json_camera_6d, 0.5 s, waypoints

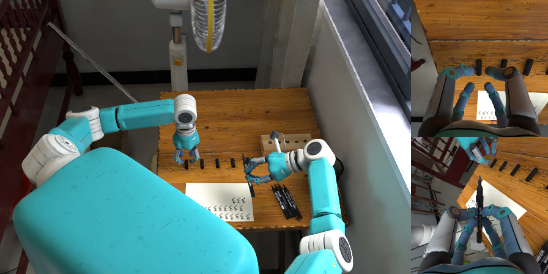R 129 107 1245, -83 27 49, 53 68 51, 11, tips 0 -12 122, 12 0 121, 0 12 121, -12 0 121. L -62 65 1392, -1 68 73, 68 -54 51, 30, tips 0 22 123, 21 0 123, 0 -22 123, -21 0 123. Base. Camera 1773, 0 -68 -73
{"right": {"position": [0.129, 0.107, 1.245], "rotation": [0.194, -0.683, 0.705, 0.527, 0.678, 0.513], "gripper": 0.011, "thumb": [0.000, -0.012, 0.122], "index": [0.012, 0.000, 0.121], "middle": [0.000, 0.012, 0.121], "ring": [-0.012, 0.000, 0.121]}, "left": {"position": [-0.062, 0.065, 1.392], "rotation": [-0.737, -0.500, 0.455, 0.676, -0.536, 0.506], "gripper": 0.030, "thumb": [0.000, 0.022, 0.123], "index": [0.021, 0.000, 0.123], "middle": [0.000, -0.022, 0.123], "ring": [-0.021, 0.000, 0.123]}, "base": [0.000, 0.000, 0.000]}

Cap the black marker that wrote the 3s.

{"right": {"position": [0.129, 0.107, 1.245], "rotation": [0.194, -0.683, 0.705, 0.526, 0.678, 0.513], "gripper": 0.000, "thumb": [0.001, 0.009, 0.108], "index": [-0.018, -0.004, 0.097], "middle": [0.002, -0.017, 0.098], "ring": [0.017, -0.004, 0.098]}, "left": {"position": [-0.063, 0.089, 1.421], "rotation": [-0.737, -0.500, 0.456, 0.676, -0.536, 0.505], "gripper": 0.030, "thumb": [0.000, 0.021, 0.123], "index": [0.022, 0.000, 0.123], "middle": [0.000, -0.022, 0.123], "ring": [-0.021, 0.000, 0.123]}, "base": [0.000, 0.000, 0.000]}
